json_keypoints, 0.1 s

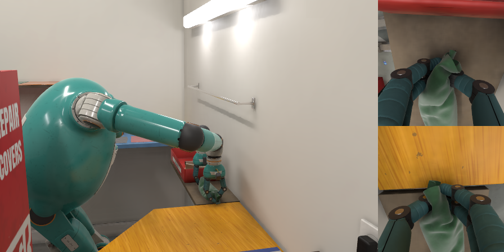R 523 -177 720, 3 -1 -100, -99 12 -3, 0, tips 0 -8 146, 12 5 147, -12 5 148. L 539 6 720, 2 -1 -100, 99 -11 2, 0, tips 0 8 145, 12 -5 147, -12 -7 146. Base. Camera 0 -1480 1276, 30 94 -18, 95 -30 0
{"right": {"points": [519.6, -176.6, 840.0, 532.5, -178.4, 720.3, 512.7, -176.1, 719.8], "thumb": [0.0, -8.3, 146.4], "index": [11.5, 4.9, 146.6], "middle": [-11.5, 5.1, 147.5]}, "left": {"points": [536.4, 6.6, 840.0, 549.3, 4.7, 720.3, 529.4, 7.0, 719.8], "thumb": [0.0, 8.1, 145.4], "index": [11.5, -5.4, 146.7], "middle": [-11.5, -7.4, 146.5]}, "base": [0.0, 0.0, 0.000]}

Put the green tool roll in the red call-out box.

{"right": {"points": [519.0, -176.9, 841.5, 532.6, -178.3, 721.8, 512.7, -176.1, 721.2], "thumb": [0.0, 18.1, 130.9], "index": [11.5, -13.9, 136.7], "middle": [-11.5, -15.7, 135.9]}, "left": {"points": [535.8, 6.2, 840.5, 549.3, 4.8, 720.8, 529.4, 7.0, 720.2], "thumb": [0.0, -15.4, 131.5], "index": [11.5, 13.2, 136.5], "middle": [-11.5, 11.6, 136.4]}}
